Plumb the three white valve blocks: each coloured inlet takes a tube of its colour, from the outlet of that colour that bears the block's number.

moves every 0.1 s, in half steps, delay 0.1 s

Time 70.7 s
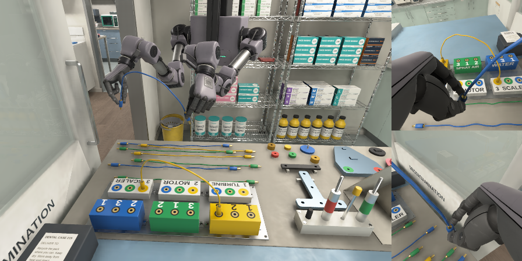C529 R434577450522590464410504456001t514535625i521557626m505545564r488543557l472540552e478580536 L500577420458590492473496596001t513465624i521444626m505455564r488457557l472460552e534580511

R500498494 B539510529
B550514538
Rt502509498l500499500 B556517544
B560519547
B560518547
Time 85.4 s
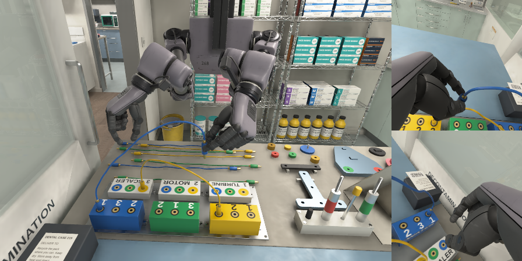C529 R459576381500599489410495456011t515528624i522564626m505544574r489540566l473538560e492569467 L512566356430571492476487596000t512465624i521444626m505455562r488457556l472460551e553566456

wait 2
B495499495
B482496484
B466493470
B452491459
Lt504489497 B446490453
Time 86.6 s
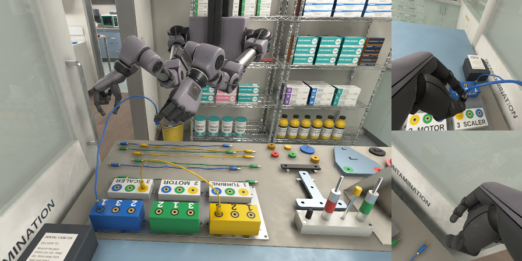C529 R431577428498599489404495473011t515528624i522564626m505544574r489540566l473538560e479569506 L479566394430571505494487599001t513465625i521444626m505455562r488457556l472460551e537566485

hold
hold
R499502502
hold
hold
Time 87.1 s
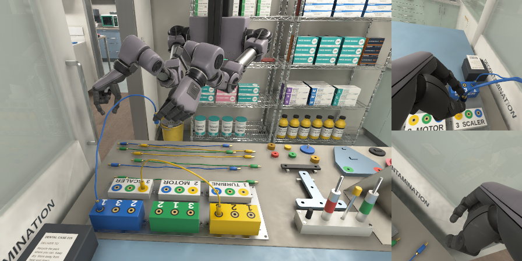C529 R431576427498599489404495473011t515528624i522564626m505544574r489540566l473538560e479569506 L480566393429571504494487599001t513465625i521444626m505455562r488457556l472460551e537566485

hold
R507504496496496495500 L518506497500488500500
R514508490491490490500 L538512494500476500500
R523516485486484485500 L561520489502460501500
R530518479481482482500 L577524485502448501500t504487496i499514494
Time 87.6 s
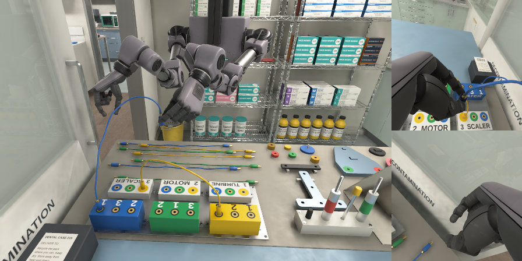C529 R433577425503599485405498469011t515528624i522564626m505544574r489540566l473538560e479570506 L485567392429571497483487598001t513465625i521444626m505455562r488457556l472460551e537569486

R533520476478480479500 L585526483502442501500t504488497i499513495
R533520476477478477500 L585528485502442499500t504486496i499514494
R531522477477478477500 L581536484502442499500t505484495i499516494
R533522476478478479500 L575546486502442499500t505481494i499518493
R533522476478478479500 L569566485502442501500t505480493i499519491
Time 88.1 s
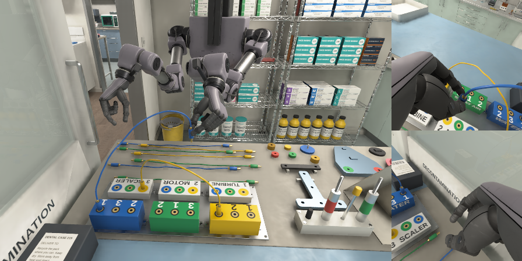C529 R442582419526592469413508451011t515528624i522564626m505544574r489540566l473538560e480577510 L506575387438570464438485577000t513465625i521445626m505455562r488457556l472460551e539579491

R533522476478478479500 L563584487502440501500t505478492i498521490
R531522477477478477500 L555602489502442499500
R531522477480478479500 L545606492500448500500
R529520478480480481500 L533606493500462500500t507481494i499518492
R526518481483484482500 L519594495500478500500t507488496i499512495
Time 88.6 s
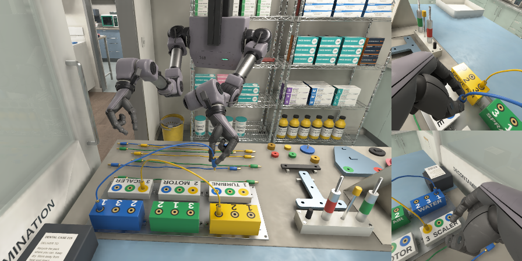C529 R451587413546580461425512435011t515528624i522564626m505544574r489540566l473538560e478584514 L520595384459571442411483542000t511465624i521445626m505455562r488457556l472460551e542586495

R517512487488490487500 L508568498t507489497i499510496
R510508491492494492500 L502544499
L500522500
R502502499499498498500 L500508500500498500500t504488497
R500498500
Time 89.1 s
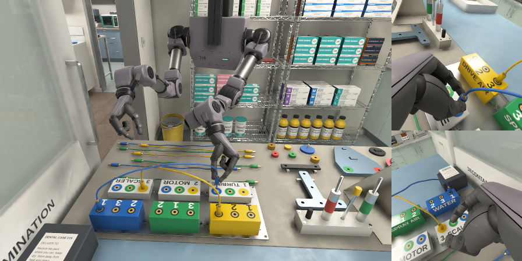C529 R456590410558570459433513427011t515528624i522564626m505544574r489540566l473538560e476587516 L523612383465570438407484533001t513466625i521444626m505455562r488457556l472460551e544590496

hold
hold
hold
L500504500
L500510500
L501516502
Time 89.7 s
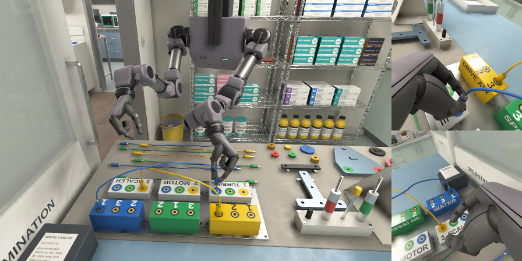C529 R456589410558570459433513427011t515528624i522564626m505544574r489540566l473538560e476586516 L523612383466570438407484533001t513466625i521444626m505455562r488457556l472460551e544589496

L501516502
L500516500
L500514500
L500510500
L500506500t502488496
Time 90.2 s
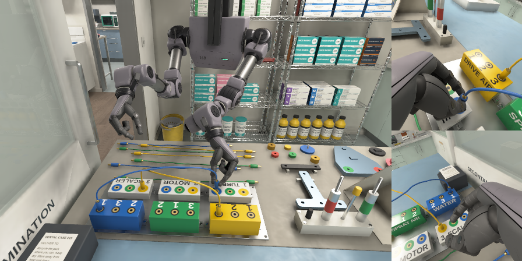C529 R456589410558570459433513427011t515528624i522564626m505544574r489540566l473538560e476586516 L523616383466570438407484533001t513466625i521444626m505455562r488457556l472460551e544590496

hold
hold
hold
L500504500
L500508500
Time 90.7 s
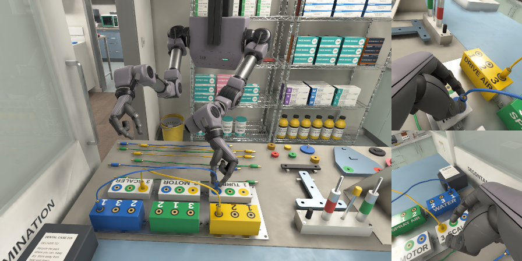C529 R456589410558570459433513427011t515528624i522564626m505544574r489540566l473538560e476586516 L523616383466570438407484533001t512465625i521444626m505455562r488457556l472460551e544590497

Lt504488497i499512496
Lt504485496i499513495
Lt504483495i499515494
Lt504481493i499517492
Lt504477491i498522489m500500501
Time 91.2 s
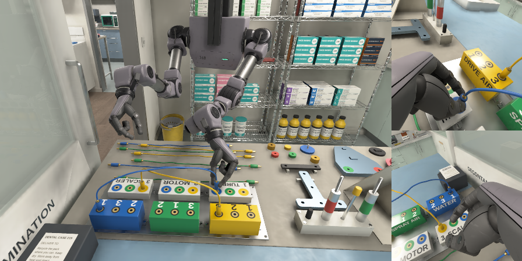C529 R456589410558570459433513427011t515528624i522564626m505544574r489540566l473538560e476586516 L523616383466570438407484533000t513465625i521445626m505455562r488457556l472460551e544590497

L502510501t505473489i498525487
L503512503t506473489
L505516503502500499500t507473489
L504520505
L505522503
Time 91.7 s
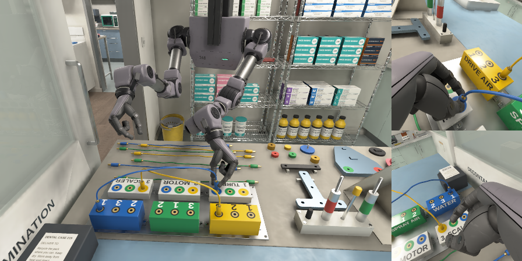C529 R456589410558570459433513427011t515528624i522564626m505544574r489540566l473538560e476586516 L523617383465570438407483533000t511465624i521446626m505455563r488457556l472460551e545591497

L503520503
L503524503
L504526505
hold
hold
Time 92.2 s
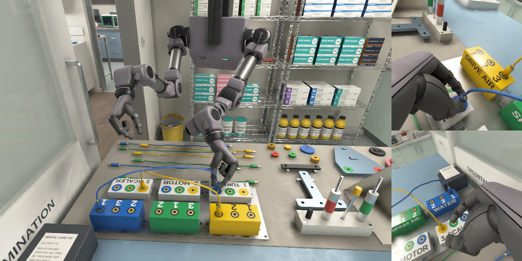C529 R456589410558570459433513427011t515528624i522564626m505544574r489540566l473538560e476586516 L523618383465569437407483533000t512465624i521446625m505455563r488457556l472460551e545592497

hold
L503516503t503486496i499513495
L501508502t500499500i500501500
L501500502t500501500i500499500
L499494502501500498500
L498486501t500500499i500499499
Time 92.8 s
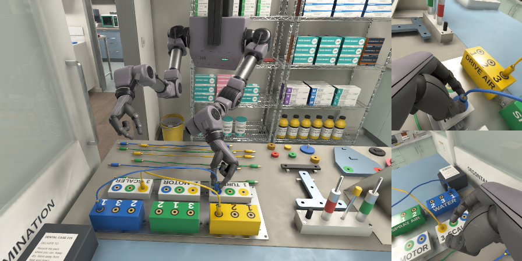C529 R456589410558570459433513427011t515528624i522564626m505544574r489540566l473538560e476586516 L524618383465570438407483533003t512467625i521444626m505455563r488457556l472460551e545591497

L496480499499500498500t500501499
L496478499498500499500t501505500i501496500
L498482501t502507500i501492500m500501505r500502505l500501504
L498490501499500498500t503504500i501493500m500502507r500501505
Lt502500500i500496500m500502508r500501505l500501504
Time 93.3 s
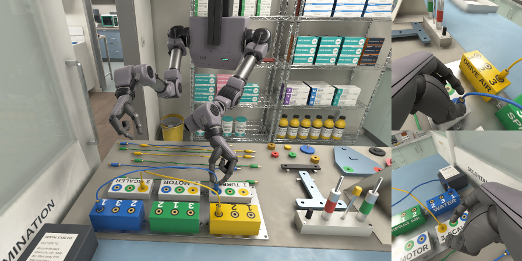C529 R456589410558570459433513427011t515528624i522564626m505544574r489540566l473538560e476586516 L523614383466570437407485533009t512471624i522439626m505455564r488458557l472460552e544590497

Lm500500506r500501505l500501504
Lm500499504r500501505l500501504
Lt501498500i500501500m500499503r500501504l500501504
Lt501495500i500505500
L499500498
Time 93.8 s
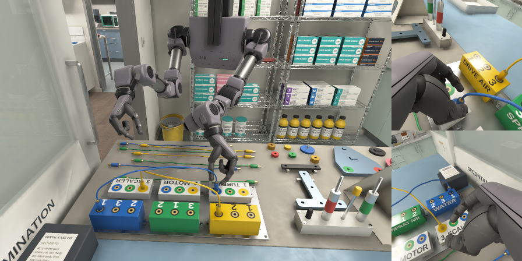C529 R456589410558570459433513427011t515528624i522564626m505544574r489540566l473538560e476586516 L523614383467571437407485533011t514471624i522435626m505456573r489460565l473462558e544590497

L499502498t500496500i499505500
Lt500496500i500505500
L500504500t500496500i500505500
L500506500t500496500i500506500
L501510502t500496500i500506500
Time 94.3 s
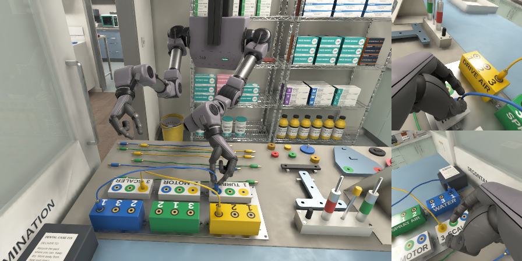C529 R456589410558570459433513427011t515528624i522564626m505544574r489540566l473538560e476586516 L523614383467571437407485533000t515464624i521443626m505456574r489460566l473462560e544590496

L502512501t499500500i500505500
L503516503t501487495i499513494m500500498r500500499l500500499
L501520504t503472488i498527485m500500497r500500497l500500497
L502526506t504462482i497534478
L504530507m500500497r500500497
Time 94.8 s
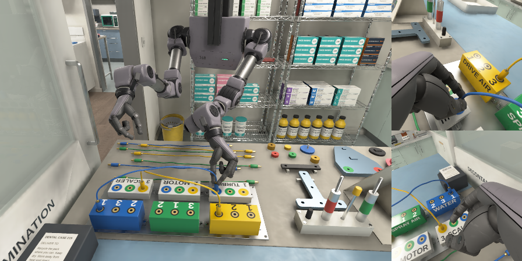C529 R456589410558570459433513427011t515528624i522564626m505544574r489540566l473538560e476586516 L523615383467570437407486533000t515464625i521448626m505456573r489460565l473462559e544590497

L506536509m500500497r500500497l500500498
L507540511m500500497l500500498
L507546511m500500497r500500497l500500498
L508550512m500500497r500499497l500500498
hold
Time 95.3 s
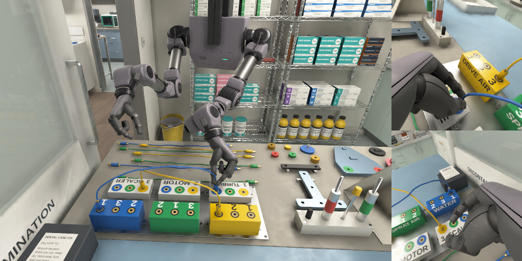C529 R455589409558570459433513427011t515528624i522564626m505544574r489540566l473538560e476586516 L523615383466569436407485533000t515463625i521450625m505456569r489460561l473462555e544591498

L505542511m500500497r500499497l500499498
hold
hold
L503532510t504466483i498530481m500499498r500499499l500499498
L502522508t503470487i498527485
L502514506t503473488i498524487r500498499
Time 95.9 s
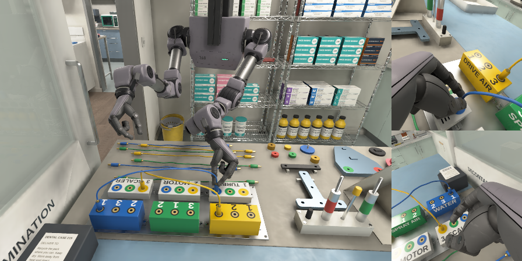C529 R456589409558570459433513427011t515528624i522564626m505544574r489540566l473538560e476586516 L523616383466569436407485533000t515463625i521449625m505456564r488459556l473461552e545592498

L501504504t502475490i498522489l500499499
L501496502t502476491i498521489
L500488500t502478492i498521490
L499488498i498520490
Lt503480492
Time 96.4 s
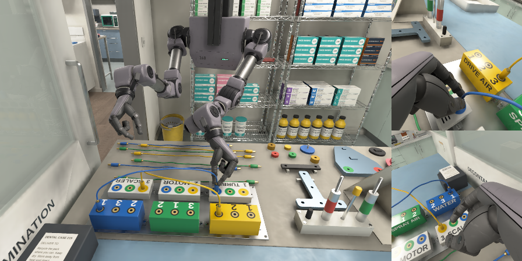C529 R456589410558570459433513427011t515528624i522564626m505544574r489540566l473538560e476586516 L523616383467571438407485533000t514462624i521448626m505455563r488457555l472460551e544590496

Li498520491
L501492498t504482493
Lt504483494
R497498497501498504500 L501496498t504491496i499513494m500501502r500501503l500501502
R493494496503496510500 Lt504506500i500499498m500500506r500501505l500501504
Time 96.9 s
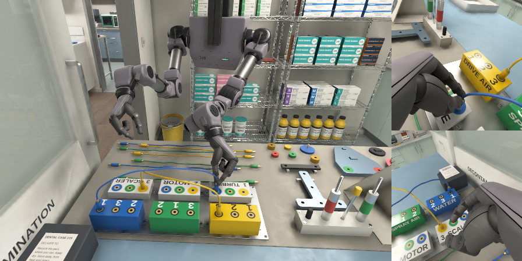C529 R456589410558570459433513427011t515528624i522564626m505544574r489540566l473538560e476586516 L523615383467571438407485533000t512456623i521447626m505455563r488457555l472460551e544590496

R486486495506494515500 L501498498t503515501i501489499m500501510r500503508l501502508
R484484496507494519500 Lt503516502i501486500m500501509r500501506
R482482496508492521500 L499500502t503515502m500500505r500501505
R484486496510492520500 L502498506t501506501i500496501m500500502r500501503l500500502
R484484496510492520500 L505492511t500501500
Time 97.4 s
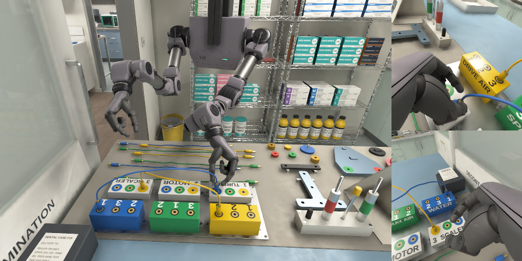C529 R452587409550579465435508424011t515528624i522564626m505544574r489540566l473538560e475582513 L523614383467570437407485533011t515471624i522436625m505457573r489459564l473462559e544590496

R484482496508492523500 L510482514502500499500i500501500
R484484496508492523500 L517468524511500493500t500498500
R484484496508492521500 L522452534519500486500t500499500
R484484496510492520500 L525432539530500479500
R484482496510492520500 L526418541539502475500
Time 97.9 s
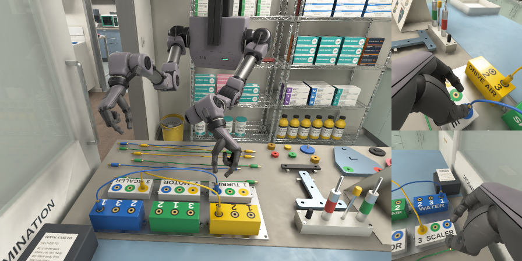C529 R448583409537590475440502420011t515528624i522564626m505544574r489540566l473538560e473574509 L527608388470576442406487532011t515472624i522436626m505456574r489460566l473462560e543591498

R484482496508492521500 L525412532542508472500
R484484496508492521500 L520412521540514471500
R484486496508492523500 L515422502533524470500
R486484495508492521500 L506434486528532472500
R486484495510492520500 L502440477522538475500
